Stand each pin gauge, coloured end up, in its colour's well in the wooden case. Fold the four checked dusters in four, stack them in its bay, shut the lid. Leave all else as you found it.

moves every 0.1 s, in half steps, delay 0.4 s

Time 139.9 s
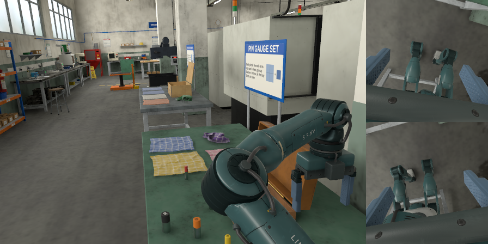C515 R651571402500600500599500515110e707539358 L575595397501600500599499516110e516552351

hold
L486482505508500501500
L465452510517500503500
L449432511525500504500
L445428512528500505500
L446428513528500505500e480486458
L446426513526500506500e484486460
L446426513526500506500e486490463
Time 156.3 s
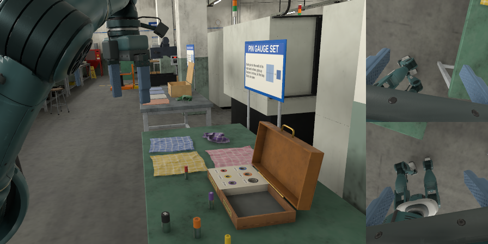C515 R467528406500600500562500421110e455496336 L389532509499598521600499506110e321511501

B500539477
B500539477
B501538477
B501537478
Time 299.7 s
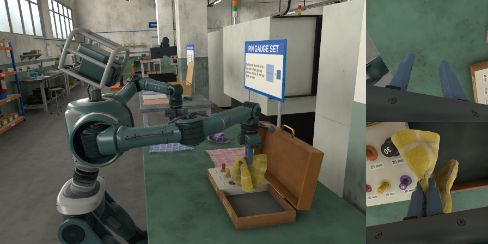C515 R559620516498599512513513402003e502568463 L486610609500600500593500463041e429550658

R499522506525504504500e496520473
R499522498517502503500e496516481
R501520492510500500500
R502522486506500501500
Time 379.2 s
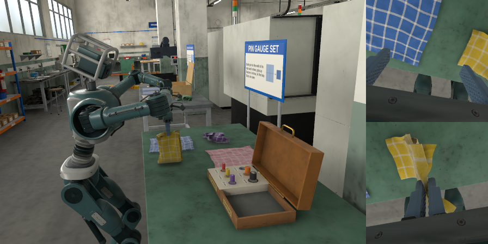C515 R474610606500600500515500401006e471555531 L470611667501600500515500401110e420547723

R515454455 L505500489500514486500
R514454454 L505500489501512487500
R514456454e479482466 L505502489500512486500
R515456455 L505502489500514486500e492498503
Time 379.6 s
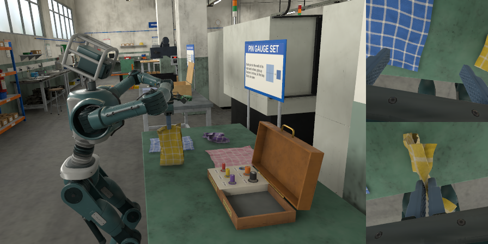C515 R477601597500600500515500401006e467553522 L471611665510599499505499400110e419548724

R515454455 L505500489500514486500
R515454455 L506500488501514487500
R514456454499500498500 L505502489499512488500
R514456454e474476474 L505500489498512487500
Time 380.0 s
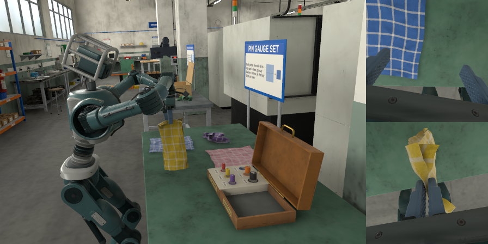C515 R480591587500600500515500401006e463549515 L472611662520598497495498400110e417548725

R513458459e472470478 L504500492501512487500
R509472474 L503500493501508492500
hold
hold
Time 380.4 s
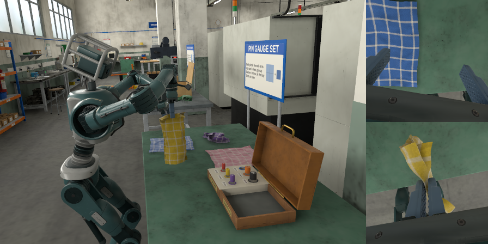C515 R483581578500600500515500401006e459546509 L473611660529596495485499401110e416548726

hold
hold
B500498500
R500500500 B501495500
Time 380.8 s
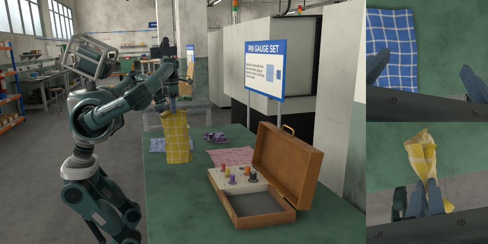C515 R485577573500600500515500401006e456544507 L474611659533594494481500402110e416549726

B502491500
B503487500
B504482500
B505478500
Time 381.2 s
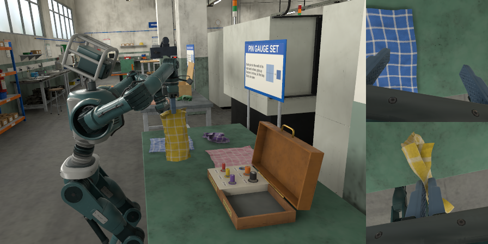C515 R485577572500600500515500401006e457544507 L474611658533594494481500402110e416549725

B506475500
B507473501
B507470501
B507467500
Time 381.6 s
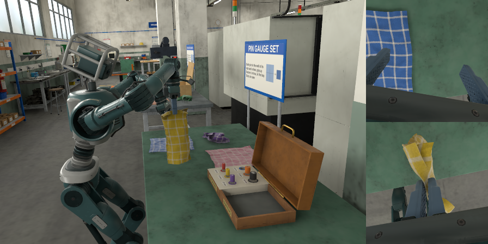C515 R487577567500600500515500401006e459544500 L476611653533594493481500402110e419549718

B508464500
B509463500
B509462501
B509461500
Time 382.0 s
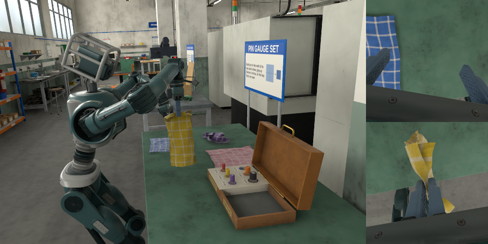C515 R492577554500600500515500401006e464544488 L481611640533594494481500402110e423549706

B509461500
B509461500
B509461501
B508462501
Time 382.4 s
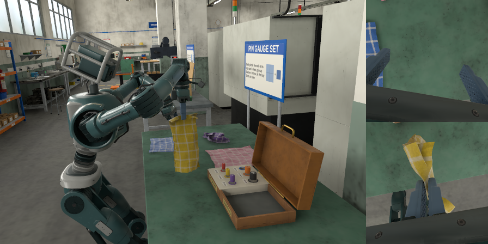C515 R498577538500600500515500401006e470544473 L487611624533594494481500402110e429549691

B508464500
B508467500
B507469500
B506471501
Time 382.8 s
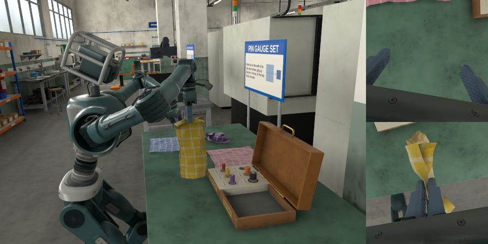C515 R504577524500600500515500401006e476544457 L493611611533594494481500402110e435549675

B506474500
B506478500
B505482500
B503485500
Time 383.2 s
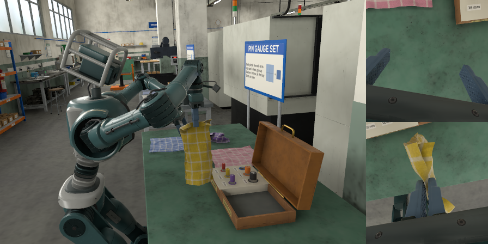C515 R509577511500600500515500401006e481544444 L498611597533594494481500402110e440549662

B502489500
B501493500
hold
hold
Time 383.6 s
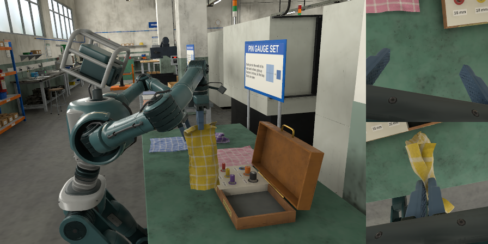C515 R512577502500600500516500401006e485544436 L501611588533594494481500402110e443549654

hold
R524502493e496490501 L497502471498504494500
R550504484e495486503 L493504441496510491500
R564506480500502500500 L493506427496512488500
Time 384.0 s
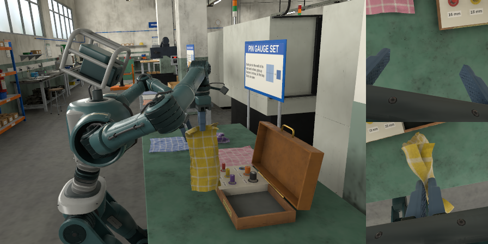C515 R513577500500600500516500401006e485544434 L502611586533594494481500402110e444549653

R562506481 L494504429495512486500
R561506482 L491504428495512486500
R561506482 L491504428494514487500
R562506481502502499500 L493504427495512489500
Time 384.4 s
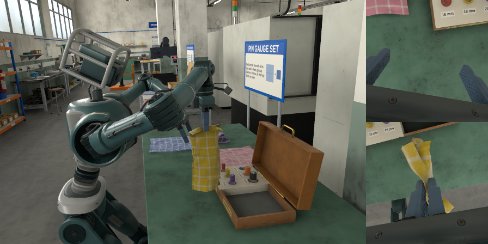C515 R521578497500600500515500401006e485543435 L500612577538592490476499403110e448547649

R561506482 L493504427496512488500e546488453
R561504482499502498500 L492504430495512486500e541488454
R559506480 L491504431495512486500
R561506482 L490504429494512487500
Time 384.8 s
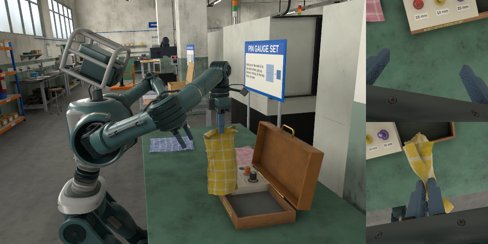C515 R532579494500600500515500401006e488545438 L499613563544588483468498405110e457546642

R562506481500502500500 L491504428494512487500
R562506481 L493504427496514488500
R561506482 L491504428496512488500
R561506482500502497500 L491502428494512487500
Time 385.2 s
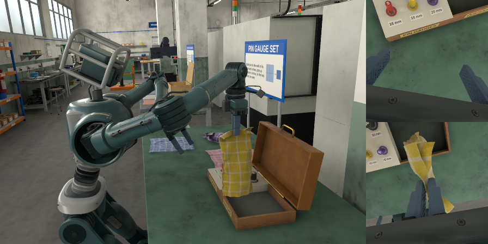C515 R547580489500600500513500401006e491546444 L496614546551582476459499409110e466544631

R556504483 L490502434495512489500
R536502489 L496502459497508492500
hold
L499500498
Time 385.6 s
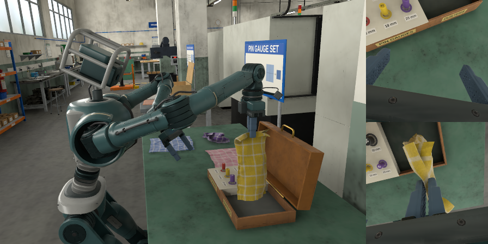C515 R558581485499600500512500401006e495547453 L494614533555577469452500412110e475546618

hold
hold
hold
hold
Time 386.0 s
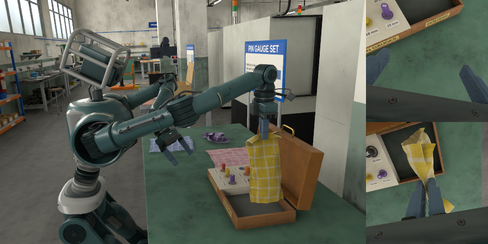C515 R564582483500600500512500401006e497548457 L493615526557574465448500414110e477547614

hold
hold
hold
hold
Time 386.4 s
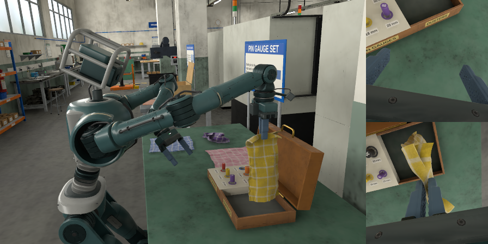C515 R564582483500600500512500401006e497548457 L493615526557574465448500415110e477547614

hold
hold
hold
hold
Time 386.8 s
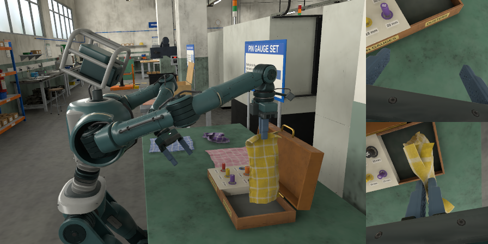C515 R564582483500600500512500401006e497548457 L493615526557574465448500415110e477547614

hold
hold
hold
hold
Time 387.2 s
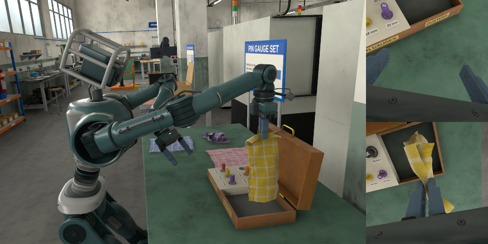C515 R564582483500600500512500401006e497548457 L493615526557574465448500415110e477547614

hold
hold
hold
hold
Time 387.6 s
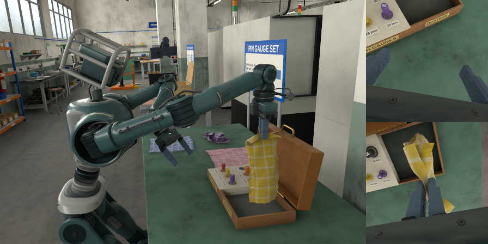C515 R564582483500600500512500401006e497548457 L493615526557574465448500415110e477547614

hold
hold
hold
hold
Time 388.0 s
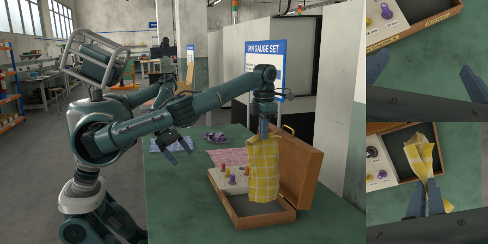C515 R564582483500600500512500401006e497548457 L493615526557574465448500415110e477547614

hold
R499510496
R499522491
R496528488
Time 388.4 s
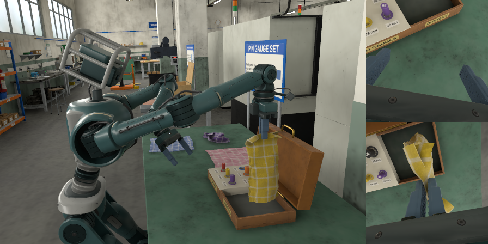C515 R564582483500600500512500401006e497548457 L493615526557574465448500415110e477547614

R496526488
R496524488
R499526491
R497528500
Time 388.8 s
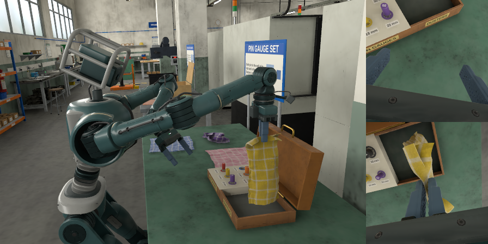C515 R564586482500600500512500401006e496549454 L493615526557574465448500415110e477547614

R497530510500500503500
R498530514
R498530518500500500500
R497526519
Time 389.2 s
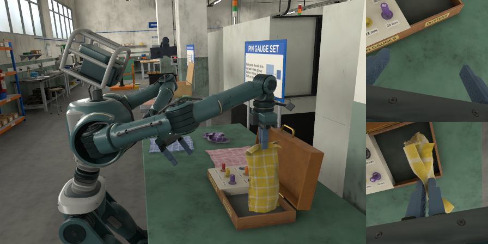C515 R563591480500600500512500401006e496552450 L493615526557574465448500415110e477547614

R496522525e503504505
R495520528e503500508
R495520528
R495522528
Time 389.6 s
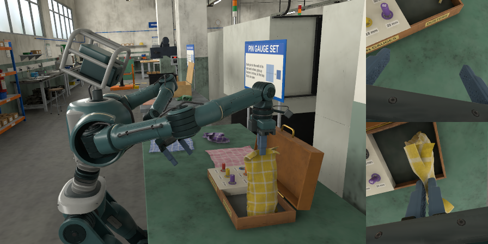C515 R563597484500600500512500401006e497555450 L493615526557574465448500415110e477547614

R495522528
R495520528
R495520528
R495524528
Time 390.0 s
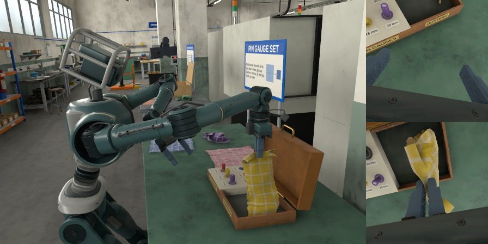C515 R562602490500600500512500401006e498555452 L493615526557574465448500414110e477547614

R495528528
R495528528
R495528528
R496528529
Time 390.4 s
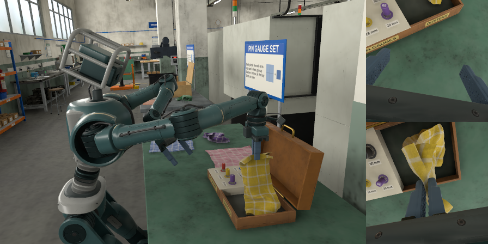C515 R561606495500600500512500401006e499557454 L493615526557574465448500415110e477547614

R495528531
R493528529
R495528528
R495528528
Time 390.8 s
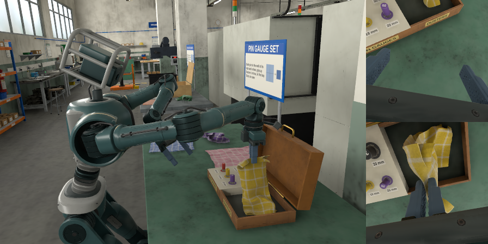C515 R560613502500600500512500401006e500560457 L493615526557574465448500415110e477547614

R495526528
R496528525
R496528525
R497528527
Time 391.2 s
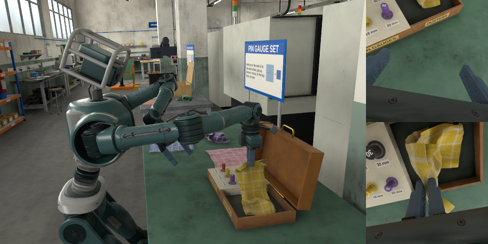C515 R559618508500600500512500401006e501562460 L493615526557574465448500415110e477547614

R497526527
R496528525
R494526523
R497516517
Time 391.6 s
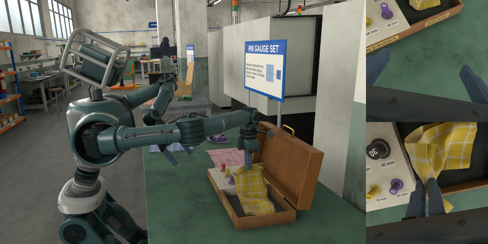C515 R558624513500600500512500401006e502565464 L493615526557574465448500415110e477547614

hold
hold
hold
hold
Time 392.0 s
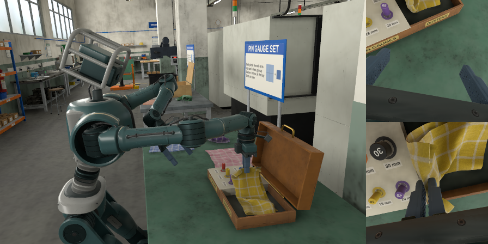C515 R557629518500600500512500401006e503568467 L493615526557574465448500415110e477547614

hold
R500500497
hold
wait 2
R500500500501500502500
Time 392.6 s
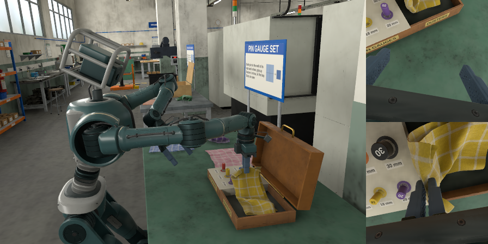C515 R557629518500600500512500401006e503568467 L493615526557574465448500415110e477547614

R503502490504502502500
R506506481508504501500
R507508475511504502500
R507508475511502502500
R507508478511502502500
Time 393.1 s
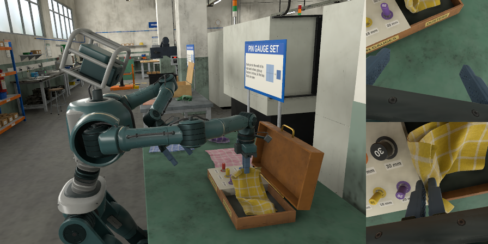C515 R557629518499600500512501401006e503568466 L493615526557574465448500415110e477547614

R507508478510504503500
R506512477508502501500
R506516477510500500500
R503518476511500502500
